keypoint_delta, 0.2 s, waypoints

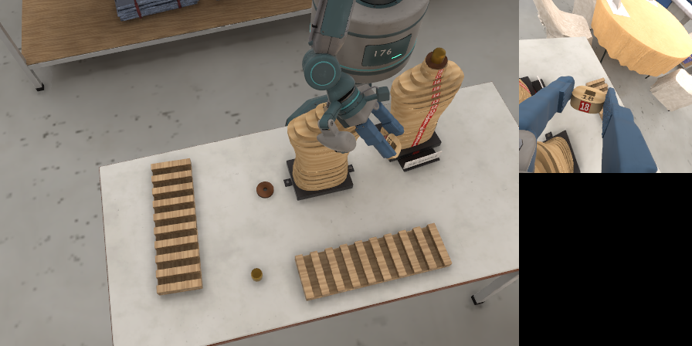R 245 934 559, 62 67 -41, -46 -11 -88, 50. Base. Camera 1283, -4 88 48, 100 5 0

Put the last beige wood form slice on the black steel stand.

R453484559507458438494460470
